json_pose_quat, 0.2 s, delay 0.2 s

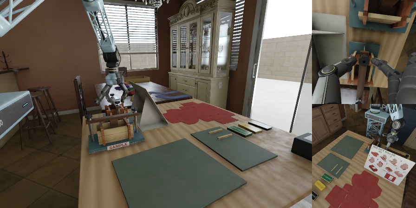R 557 415 182, 1 0 -100, -100 -5 -1, 41, tips 0 -33 175, 30 124 157, 0 31 178, -30 122 159. Base. Camera 411 -573 439, 37 88 -29, 92 -40 -4
{"arm": {"position": [0.557, 0.415, 0.182], "rotation": [0.003, -0.725, 0.689, -0.006], "gripper": 0.041, "thumb": [0.000, -0.033, 0.175], "index": [0.030, 0.124, 0.157], "middle": [0.000, 0.031, 0.178], "ring": [-0.030, 0.122, 0.159]}, "base": [0.000, 0.000, 0.000]}

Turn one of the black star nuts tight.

{"arm": {"position": [0.556, 0.415, 0.182], "rotation": [0.002, -0.715, 0.699, -0.006], "gripper": 0.032, "thumb": [0.000, -0.029, 0.175], "index": [0.030, 0.124, 0.158], "middle": [0.000, 0.026, 0.178], "ring": [-0.030, 0.125, 0.156]}}
